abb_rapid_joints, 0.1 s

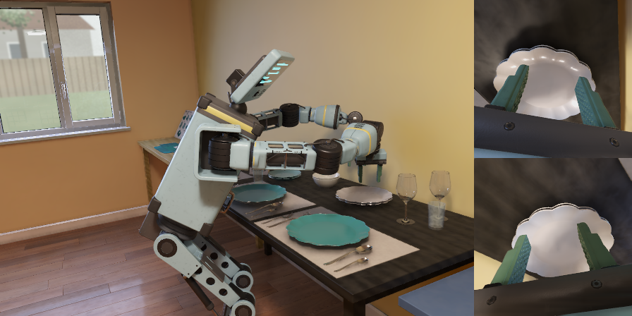R joints 113 6 -72 57 -100 90 147, 638 -13 139, 4 20 -98, -99 15 -1, 58. L joints 130 26 -112 50 -61 80 102, 673 250 140, -2 -19 -98, 99 -14 0, 58. Torso joints 361. Base. Camera 114 -1471 566, 0 98 -21, 100 -1 -7
T_ROB_R: MoveAbsJ [112.7,6.3,-71.8,56.9,-100.0,90.2,147.1], vmax, fine, tool0;
T_ROB_R: g_MoveTo 58.3;
T_ROB_L: MoveAbsJ [130.4,25.8,-112.3,49.8,-60.8,80.0,101.6], vmax, fine, tool0;
T_ROB_L: g_MoveTo 58.1;
Set_torso [361.0];
Set_base [0.0,0.0,0.0];

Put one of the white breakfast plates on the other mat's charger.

T_ROB_R: MoveAbsJ [112.4,4.9,-73.1,54.7,-101.0,90.5,146.4], vmax, fine, tool0;
T_ROB_L: MoveAbsJ [129.5,24.4,-113.3,48.7,-62.2,79.3,101.3], vmax, fine, tool0;
Set_base [0.1,0.0,0.0];
